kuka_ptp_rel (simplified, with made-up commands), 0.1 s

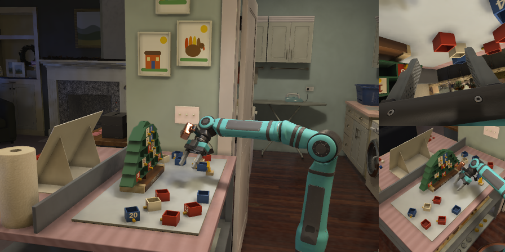R joints 14 -9 103 45 83 -88, 602 22 136, 26 65 -71, -93 36 -1, 65. Base. Camera 71 1576 638, 31 -93 -19, -95 -32 2

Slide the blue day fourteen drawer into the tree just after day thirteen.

PTP_REL {A1 -0.95, A2 -0.26, A3 1.27, A4 -0.79, A5 2.85, A6 -4.42}
